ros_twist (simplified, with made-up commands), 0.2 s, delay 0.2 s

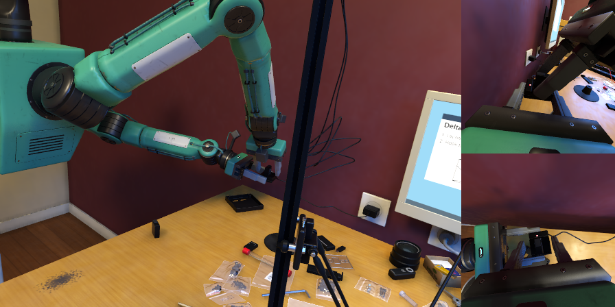R 585 -450 112, 47 13 -87, 25 -97 -1, 54. L 588 -444 85, 24 -96 -17, -97 -24 0, 52. Camera -332 -1020 509, 74 59 -31, 64 -76 9

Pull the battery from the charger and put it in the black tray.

right_twist: {linear: {x: -0.002, y: 0.001, z: 0.005}, angular: {x: 0.00, y: -0.07, z: 0.00}}
right_gripper: {position: 0.054}
left_twist: {linear: {x: 0.000, y: 0.000, z: 0.000}, angular: {x: 0.00, y: 0.00, z: 0.00}}
left_gripper: {position: 0.042}
